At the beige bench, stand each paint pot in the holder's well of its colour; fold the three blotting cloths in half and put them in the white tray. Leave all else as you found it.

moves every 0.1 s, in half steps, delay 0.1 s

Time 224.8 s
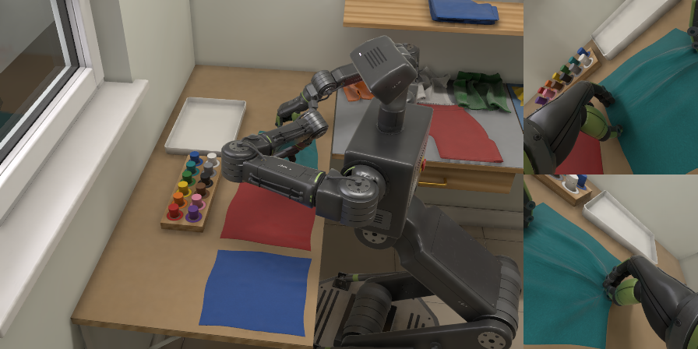C538 R521781667498600497402499519000t516547621i524552624m505555624r490543556l478542551e616726693 L511781617500600504598501481046t515484625i523423625m506423625r490460566l479461559e485725554

hold
hold
L502504498t499500499m500499501
L502506498
hold
hold
L500508498
hold
L502506498
Lt500499501
Lm500498502
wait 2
L500508498t500495500i500504500m500504501
Li500505500m500505500
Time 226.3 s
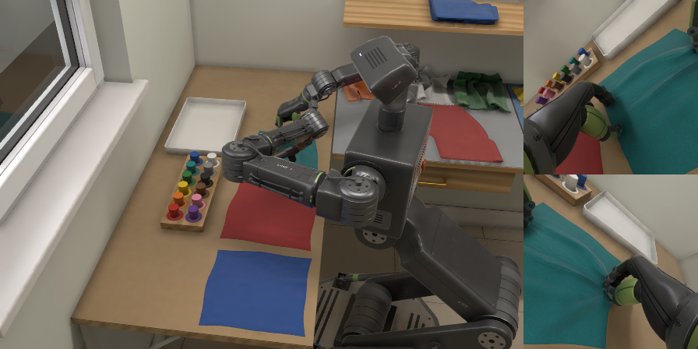C538 R521781667498600497402499519000t516547621i524552624m505554624r490543556l478542551e616726693 L511780617500600504598501481045t515483625i523424625m506423625r490460566l479461559e485725554

Lt500494500i500505500
Lt500494500i500505500m501500500
Li500505500
Lt500498499i500505500
Li500505500
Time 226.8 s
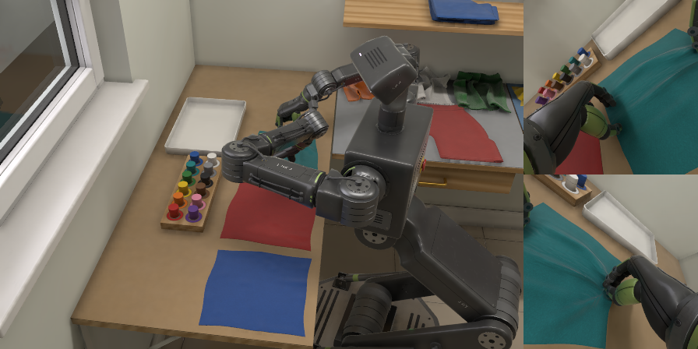C538 R521781667498600497402499519000t516547621i524552624m505554624r490543556l478542551e616726693 L511780617500600504598501481038t515481625i523432625m506423625r490460566l479461559e485725554

Li500505500m500500501
Lt500499500i500505500m500500501
Li500505500
Li500505500
Li500506500
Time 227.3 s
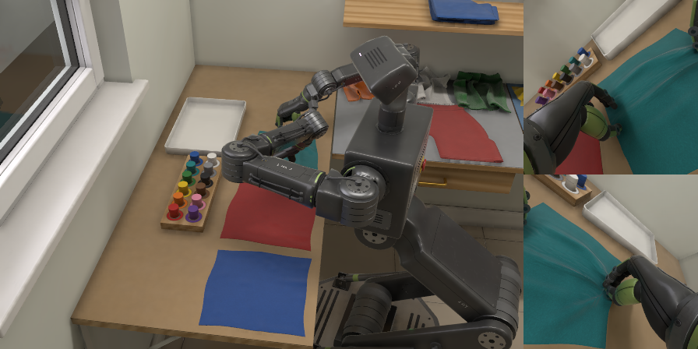C538 R521781667498600497402499519000t516547621i524552624m505554624r490543556l478542551e616726693 L510781617500600504598501481035t515481625i524438626m506424625r490460566l479461559e485725554

Li500507500
Lt500494499i500504499m500501500
Lt501483496i499509496m500507498r500499498l500500498
Rm500489494 Lt502473493i498514494m499512497r500500497
Lt502474492i497515494m499514496r500500497l501500497
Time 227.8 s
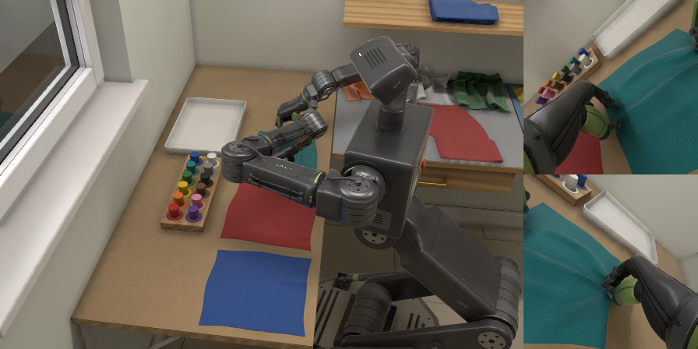C538 R521781667498600497402499519000t516547621i524552624m505554624r490543556l478542551e616726693 L510781617500600504598501481012t516466621i523449623m506428624r490460565l479461558e485725554

Lm499512497r500500497
L502504498t502488496i498510497m500508499r500500497l501499498
L502506498t502490496i498511496r500500497l500500498
L502508498t502490497i497512496m500505500r500500497l500500498
Lt503489496i497513496m500505499l500500498
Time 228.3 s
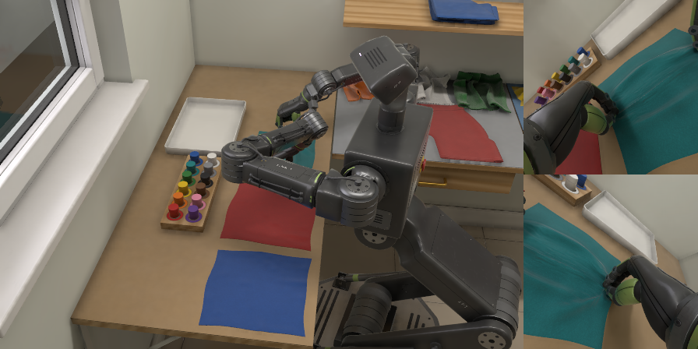C538 R521781667498600497402499519000t516547621i524552624m504554624r490543556l478542551e616726693 L510781617500600504598501481000t514454618i522451624m506441622r490460560l479461554e485725554

Lt503489496i497514495m500506498r500499497l500499498
Lt504488495i496514494m500506498l500499498
Lt504487495m500507498
Lr500499499l500499499
L504508497t504486494m500508497
Lr499499499l500499499
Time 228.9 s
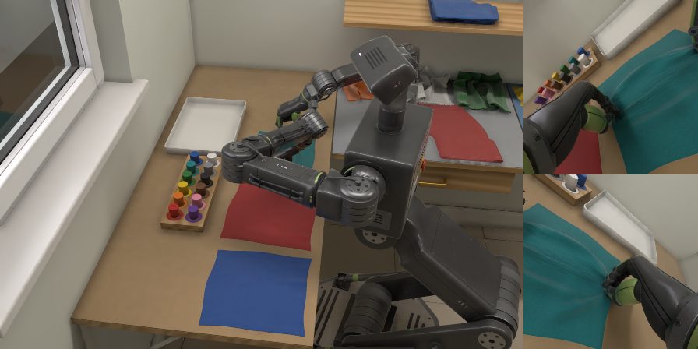C538 R521781667498600497402499519000t516547621i524552624m504554624r490543556l478542551e616726693 L510781617500600504598501481000t514453620i523454624m506442623r490458556l478458551e485725554

L502508498t504486494r499499499
hold
Lr500499499
hold
R500500498 L502506498
R500496498 L502502498
R500492498 L502498498
R500486500 L502490498500502498500
R500480500 L502482498t504486493m499509496
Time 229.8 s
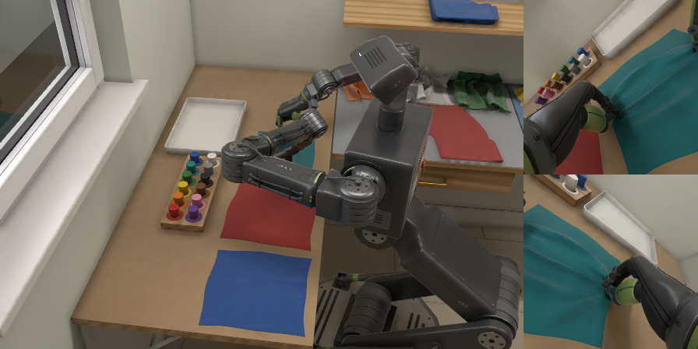C538 R521780667499600497402499519000t515549620i524552624m504553624r490543556l478542551e616726693 L511780617501600503598500480000t514453620i523454624m506442623r490457556l478458551e485725554

R500474498500500498500 L500478498t504485493
R499474496t503516492 L500476498
R500474498 L498474498
R498470498500500502500 L498470498
R498466498m501490495 L498468498500500502500e505464503
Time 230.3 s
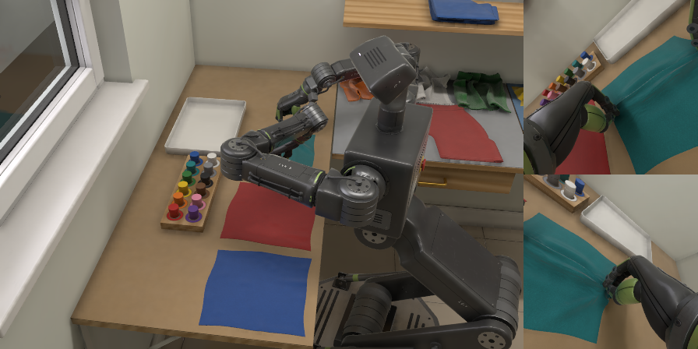C538 R521774667499600497402500519000t515550620i524553624m504553624r490543556l478542551e616725693 L510775617501600503598500480000t513453620i523455624m505442623r490457556l478458551e484723553

R498464498501500504500i497489495 L496464499501500504500e507448503
R496462499501502506500 L496460499501502506500e506448499
R496458499501502506500 L496460499501502506500e508452498
R495458497501502506500 L496460499501502506500e510448498
R494458499501502506500 L492460500501500506500e509452496
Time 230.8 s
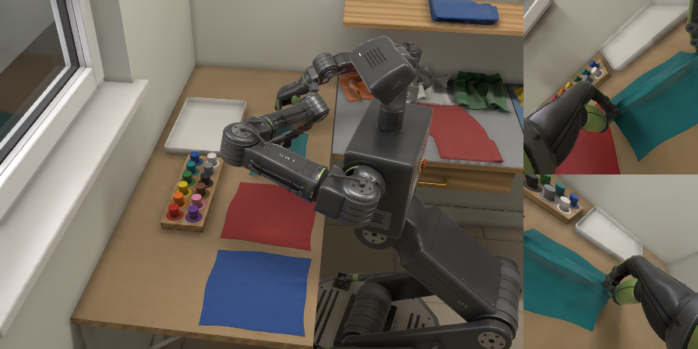C538 R519765668495600498402495520000t517549621i524553624m506553624r490543556l478542551e616724693 L509765617497600504598504479000t513453620i523455624m505442623r490457556l478458551e485711553

R492458500501500506500 L490460500501500506500
R488460502501502506500 L488462502501502506500
R485464505502502508500 L485464505502504508500e509466494
R481466506502502508500 L481466506502504508500e512452491
R479466508502504508500 L479466508502502508500e511460492
